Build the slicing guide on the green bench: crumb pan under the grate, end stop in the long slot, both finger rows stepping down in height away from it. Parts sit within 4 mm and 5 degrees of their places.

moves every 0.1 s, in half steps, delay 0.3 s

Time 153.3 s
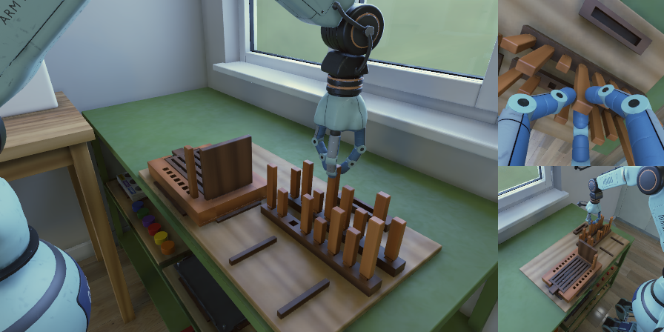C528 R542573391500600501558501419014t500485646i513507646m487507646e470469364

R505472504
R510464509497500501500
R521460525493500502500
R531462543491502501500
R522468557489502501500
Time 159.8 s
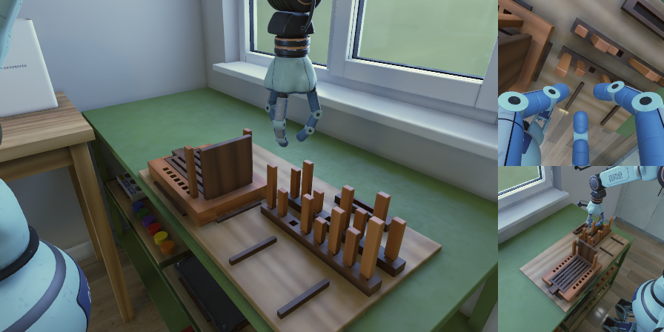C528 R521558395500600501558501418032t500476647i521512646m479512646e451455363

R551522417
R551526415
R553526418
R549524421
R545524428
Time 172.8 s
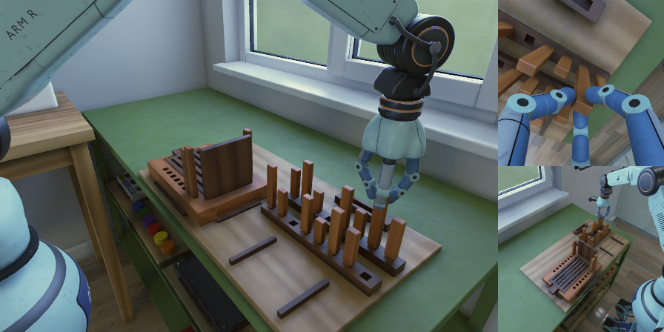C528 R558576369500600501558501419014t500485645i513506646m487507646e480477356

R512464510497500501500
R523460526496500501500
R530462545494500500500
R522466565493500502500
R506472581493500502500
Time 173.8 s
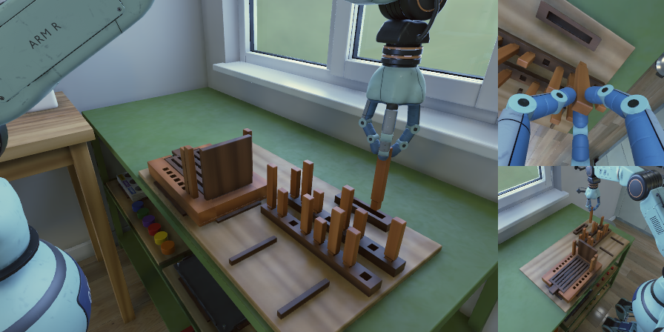C528 R562561388499600493558495419013t500485645i513506646m487507646e481483365

R437496581491500501500
R435494582491500501500
R435492582491500501500
R434492580492500504500
R432492577492500504500
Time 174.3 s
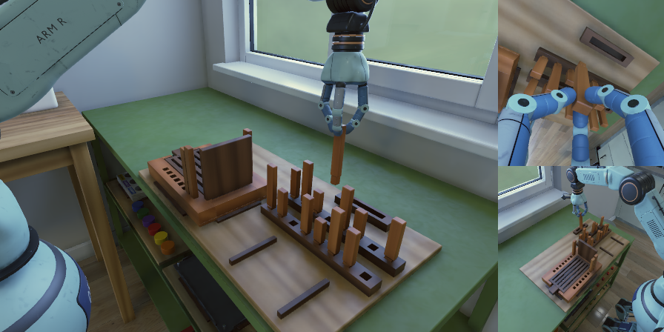C528 R546559411498599484558489420013t500485645i513506646m487507646e474481378

R431492575491500501500
R428492572491500501500
R422496568491502501500
R420502561491502501500
R416512547492500504500
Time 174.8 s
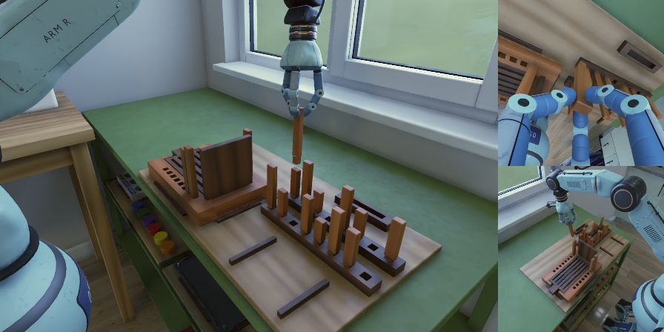C528 R529557431496597477559484421013t500485645i513506646m487507646e466482390

R418524529492500504500
R433530509493500502500
R449534495496500501500
R468528490497500501500
R481520492497500501500
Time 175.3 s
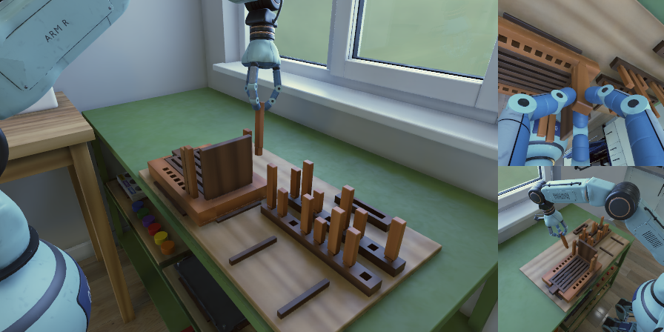C528 R505559447494595468559477422013t500485645i513506646m487507646e457482399

R493512496t500502500i493498497m507498497
hold
hold
hold
R503508490499502502500
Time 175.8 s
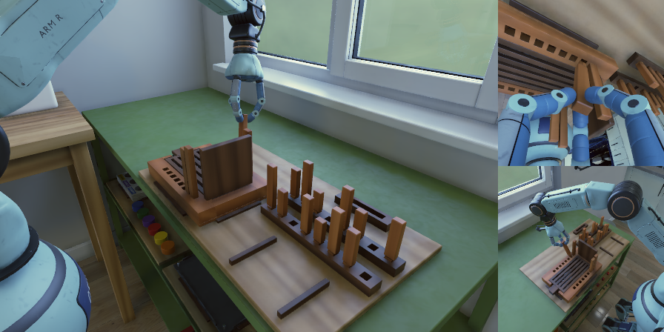C528 R497566446494594465559475423013t500485646i513506646m487507646e454480399

R507514483499504502500
R505514489
R501510503500502500500
R501508511
R501504511506500500500
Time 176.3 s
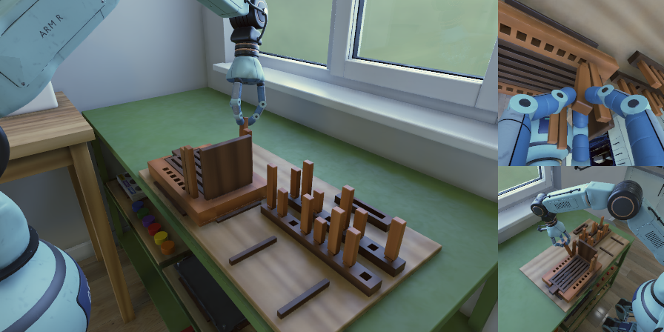C528 R497567444493593465558475422013t500485646i513506646m487507646e455480399

R498500493518500497500
R494496471529500494500
R493500456535500494500t500502499
R492508451535500494500
R491518460526500496500m507499497
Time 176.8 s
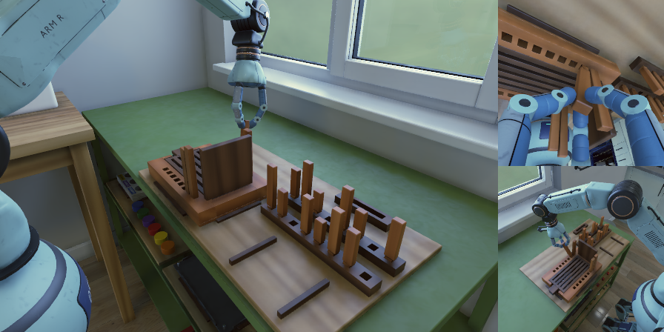C528 R498569445493595471557480420013t500485646i513506646m487507646e455478397

R493524469518500497500t500502499i494499498m506498498
R498516485509500499500
R499506496i494499498
hold
R500502500
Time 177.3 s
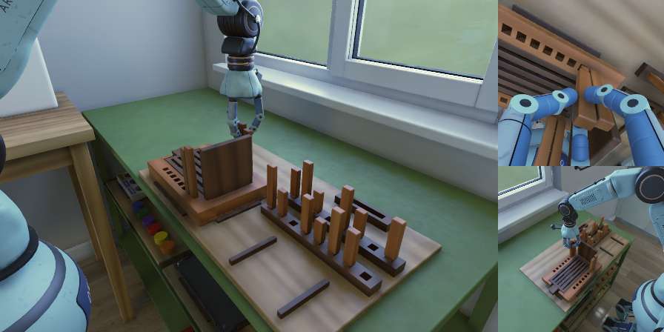C528 R496572434498600497556499417011t500487645i513505646m487506646e450462382

hold
R500494500
R501490503
R502492515487500502500
R502498528474500504500
R504502535467500505500
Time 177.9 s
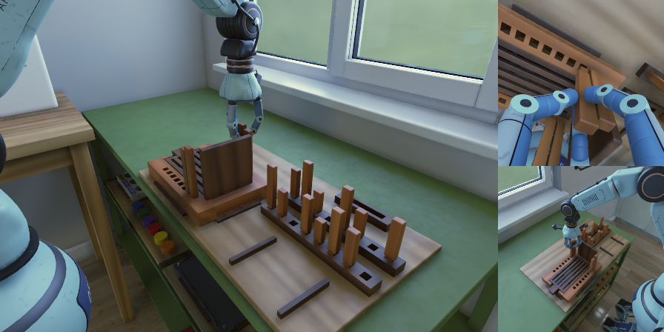C528 R496572434498600498556500417011t500488645i513505646m487506646e449461381

R504504535465500506500
R502504534467500505500
R501504532469500505500
R500502519480500502500
hold
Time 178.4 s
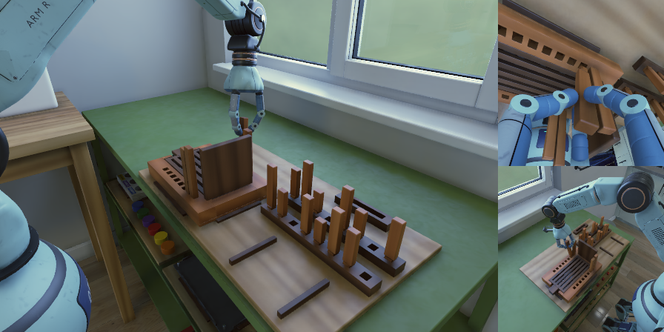C528 R496572440494597476557483419011t500488645i513505646m487505646e453472393

hold
hold
R500506494501498498500
R502512488503498497500
R500512492
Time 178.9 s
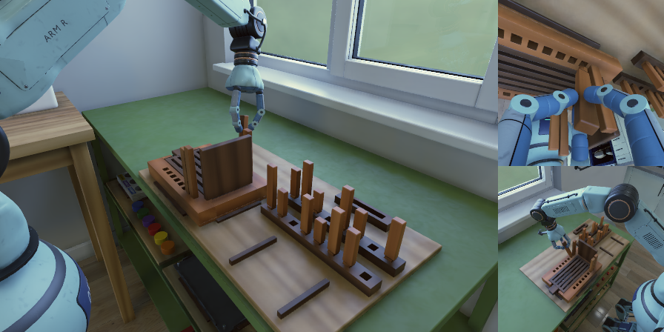C528 R496572444493592462557472423011t500488645i513505646m487505646e455483401

R501508503
R503506511
R503504511505500497500
R499502496518500497500
R494498477528500496500
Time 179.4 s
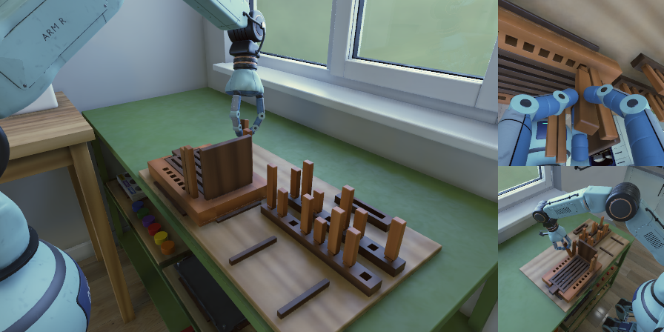C528 R497574443494593463557473423011t500488645i513505646m487505646e455482400

R492500464535500494500
R491506460535500494500
R492516464528500496500
R496524472520500498500
R498516485509500499500
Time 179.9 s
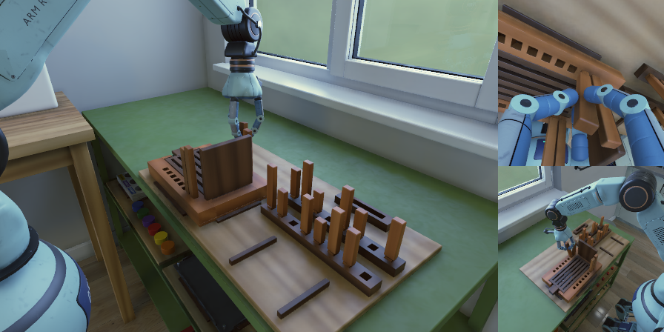C528 R496575439498599484557488418011t500488645i513505646m487505646e453471392

R499506496503500499500
R498502499
hold
Ri495499498m505499498
Ri498500499m502500499
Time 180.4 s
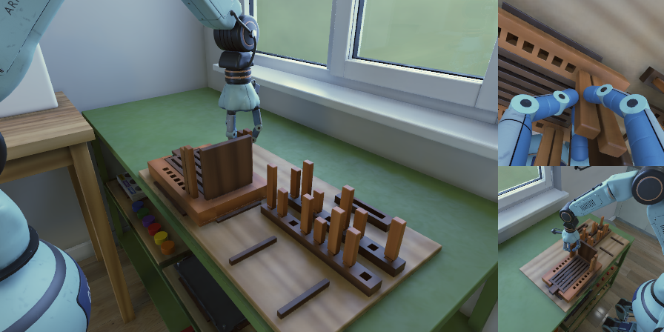C528 R495579435500600496556497418011t500488645i513505646m487505646e451464384

R502500501t500499500i501501500m499501500
Rt500496500i503502500m497502500
R500500500t500494500i504503500m496503500
Rt500491501i508506500m493506500
Rt500493501i506505500m495505500
Rt500495501i504504500
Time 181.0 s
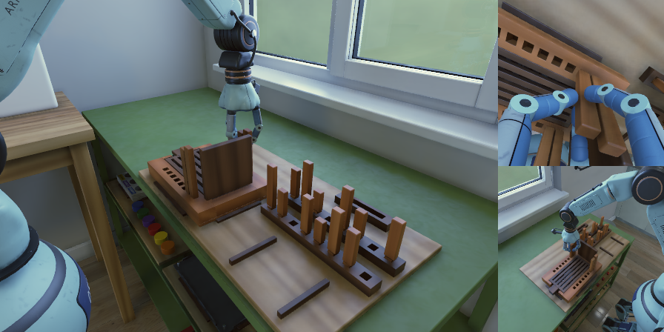C528 R495579434500600496556496418012t500487645i514505646m486506647e451464384

Rt500497501
R500496500
R500492500
R500480500
R500460500
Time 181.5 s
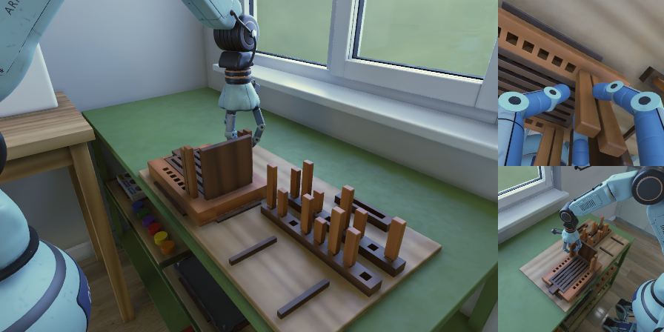C528 R495579434500600496556496418031t500477646i521511646m479511646e451464384

R501446498
R501444496
R512444483
R523450459502500501500
R535462435504498501500
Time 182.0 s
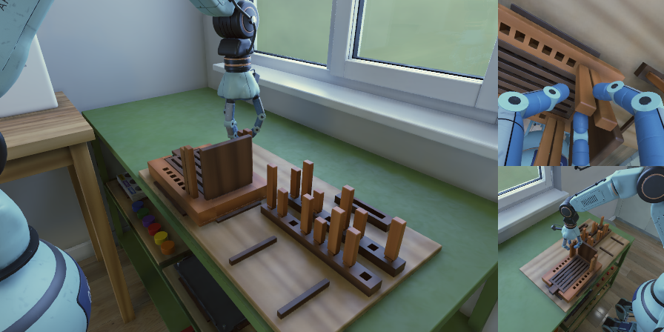C528 R495571434500600496556497418032t500476646i521511646m479511646e448461381

R545482415
R547506410502498501500
R546528412502500501500
R538542426503500499500
R528554442503498499500
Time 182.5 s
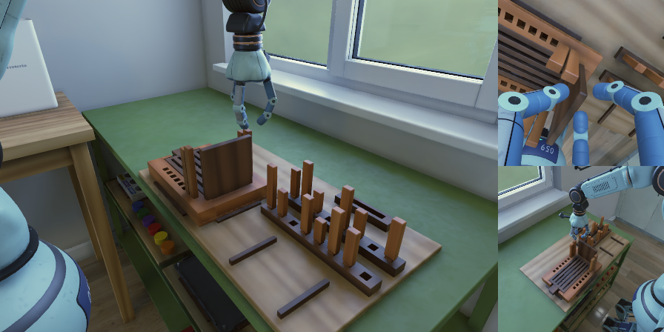C528 R502559421500600498557499418032t500476647i521511646m479511646e446455371

R518556464
R509554484500500500500
R501544496
R500532500
R500518500
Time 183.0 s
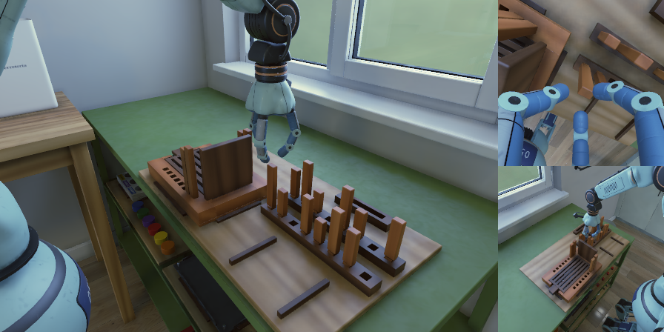C528 R512571403500600501558501419032t500476647i521511646m479512646e452457367

hold
hold
hold
R500498500t500505500i492496500m504498500
hold
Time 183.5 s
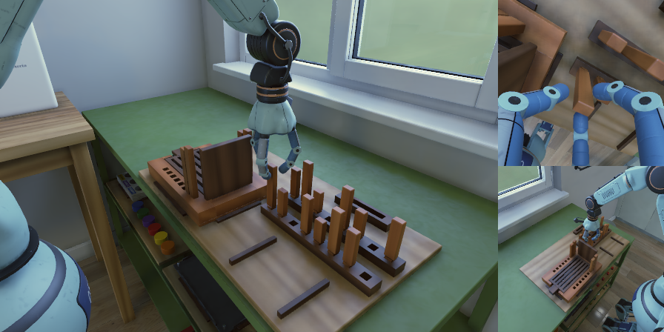C528 R512579402500600501558501419032t500476647i521511646m479512646e456459369

Rt500505500i496498500m504498500
Rt500505500i496498500m504498500
Rt500505500m504498500
Rm504498500
Rt500503499i496498498m504498498
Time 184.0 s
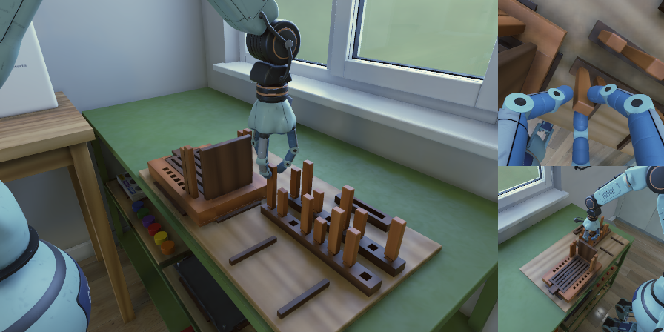C528 R512579402500600501558501419021t500482647i515508646m483510646e456459368

Rt500503498i494497497m505497497
Rt500504498i493496497m506497497
R500492500
R500480500
R497466501i495498498
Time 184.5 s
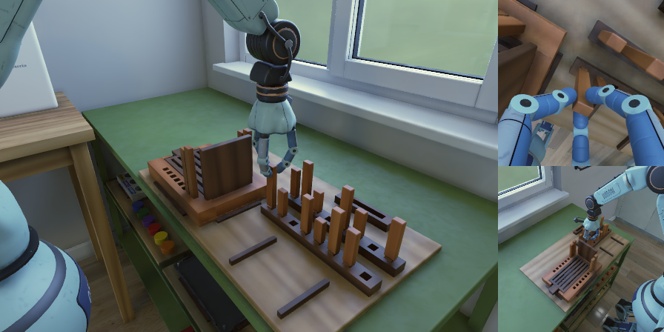C528 R512579402500600501558501419014t500486646i513507646m486507646e456459368

R493456502498500499500
R486442506494500500500
R478430510491500501500
R469420513491500503500
R464410516489500503500
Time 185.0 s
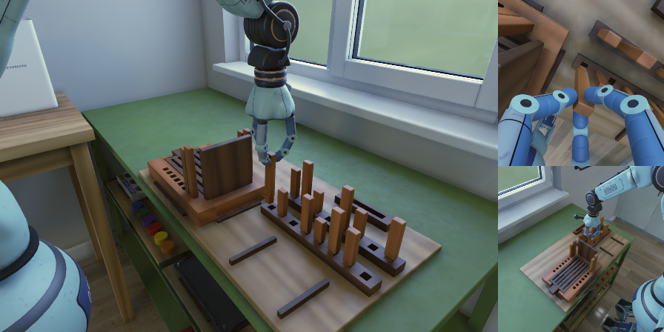C528 R511570402500600500558500419013t500487646i512506646m486507646e452456367

R458408521489500503500
R454414528489500503500
R447422536489500503500i494499497
R438438544489502503500
R433466555489502503500
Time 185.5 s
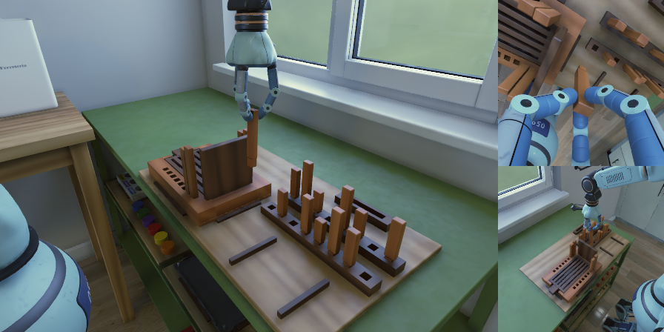C528 R502549406499600492558494419012t500487646i512506646m486507646e441450364

R428494564489500503500
R428522564489500503500
R430544558489500503500
R436562545491500503500
R439576534491500503500
